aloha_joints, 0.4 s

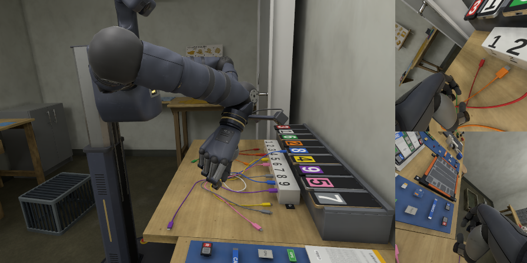R joints 107 64 -124 112 -96 108 -27, 385 -413 148, -18 6 -98, -36 -93 0, 6, tips 17 32 106, 18 62 108, 6 44 74, -10 40 66, -21 39 59. L joints 90 19 -121 103 -100 98 -21, 429 158 47, -18 4 -98, -24 -97 0, 8, tips 18 -31 106, 18 -64 108, 7 -44 74, -10 -40 66, -21 -39 60. Torso joints 709. Base. Camera 412 -941 432, -13 95 -28, 99 12 -5
[1.565, 0.336, -2.107, 1.800, -1.752, 1.717, -0.369, 0.09, 0.018, -0.031, 0.106, 0.018, -0.064, 0.108, 0.007, -0.044, 0.074, -0.010, -0.040, 0.066, -0.021, -0.039, 0.060, 1.870, 1.125, -2.161, 1.952, -1.680, 1.894, -0.480, 0.07, 0.017, 0.032, 0.106, 0.018, 0.062, 0.108, 0.006, 0.044, 0.074, -0.010, 0.040, 0.066, -0.021, 0.039, 0.059, 0.709, 0.000, 0.000, 0.000]

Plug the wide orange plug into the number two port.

[1.535, 0.282, -2.102, 1.586, -1.754, 1.692, -0.505, 0.09, 0.018, -0.031, 0.107, 0.018, -0.064, 0.108, 0.007, -0.043, 0.074, -0.010, -0.040, 0.066, -0.021, -0.039, 0.060, 1.870, 1.125, -2.160, 1.952, -1.680, 1.894, -0.480, 0.07, 0.017, 0.031, 0.106, 0.018, 0.062, 0.108, 0.006, 0.043, 0.074, -0.010, 0.040, 0.065, -0.021, 0.040, 0.059, 0.709, 0.000, 0.000, 0.000]
